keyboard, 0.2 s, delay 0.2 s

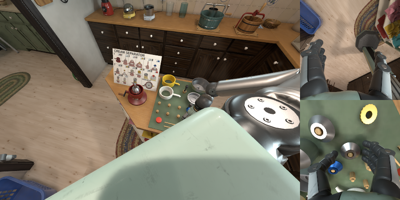R 298 704 288, -1 100 -2, -85 -2 -53, 63, tips 0 -41 145, 23 39 147, 0 40 147, -23 39 147. L -526 375 -20, 0 100 0, 88 0 48, 126, tips 0 76 145, 23 -74 147, 0 -74 147, -23 -74 147. Base. Head -29 57. Camera 740, 0 84 54, 100 0 0

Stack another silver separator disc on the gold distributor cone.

R> a1
